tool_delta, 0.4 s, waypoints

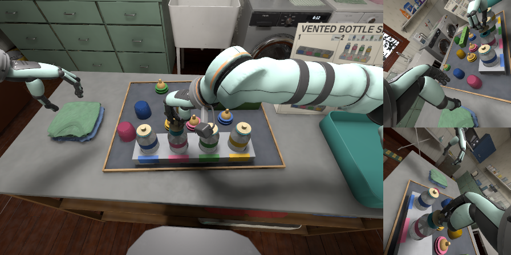R -39 326 257, -10 99 3, -83 -10 55, 4, tips 13 29 104, 19 49 106, 4 43 104. L -302 277 286, 0 100 0, -63 0 -78, 46, tips 12 -10 105, 18 -68 105, 3 -69 105. Base. Head 3 45. Camera 492, -1 81 59, 100 1 0

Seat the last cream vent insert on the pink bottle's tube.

R499499509483502500496t502510497i499490496m500500500 L500500500t500501500i500500500m500499500 B500500500
